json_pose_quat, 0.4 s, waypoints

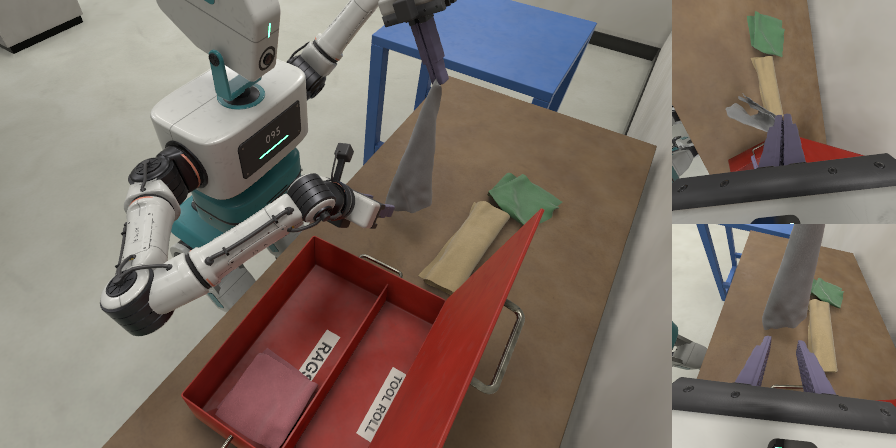R 424 -1 211, 8 74 -67, 100 -5 7, 42. L 434 176 422, 50 -1 -87, 86 -6 50, 2. Base. Camera 715 -578 904, -37 53 -76, 82 57 1
{"right": {"position": [0.424, -0.001, 0.211], "rotation": [0.257, -0.652, -0.640, -0.315], "gripper": 0.042}, "left": {"position": [0.434, 0.176, 0.422], "rotation": [0.182, 0.704, 0.661, 0.184], "gripper": 0.002}, "base": [0.000, 0.000, 0.000]}

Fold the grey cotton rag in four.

{"left": {"rotation": [0.182, 0.704, 0.661, 0.185], "gripper": 0.000}, "base": [0.000, 0.000, 0.001]}
